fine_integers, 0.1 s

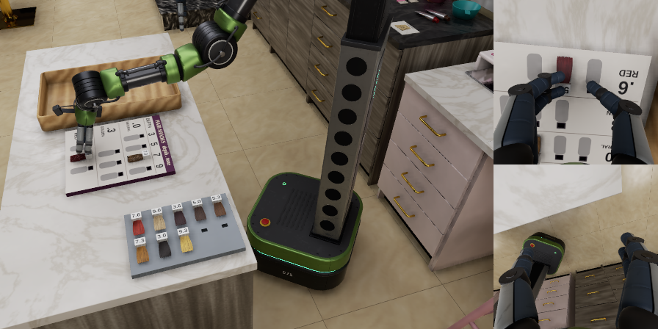R 661 -180 98, 2 1 -100, 47 -88 0, 126, tips 0 -75 146, 12 74 147, -12 74 147. L 567 606 48, 22 21 -95, 64 -77 -2, 32, tips 0 25 145, 12 -24 146, -12 -23 143. Base. Camera -257 1334 845, 29 -69 -67, -93 -38 0
66105,-18033,9833,-30441,-7648,-358,12610,0,-7485,14559,1151,7363,14674,-1151,7363,14674,56681,60643,4771,-28101,-10144,-4286,3173,0,2527,14548,1151,-2426,14645,-1152,-2287,14317,0,0,0

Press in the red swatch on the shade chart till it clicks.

66253,-17904,9792,-30454,-7655,-341,12610,0,-7483,14560,1152,7360,14675,-1152,7360,14675,56616,60353,3177,-28267,-10210,-4311,3323,0,2519,14552,1152,-2352,14669,-1152,-2498,14815,14,3,-2
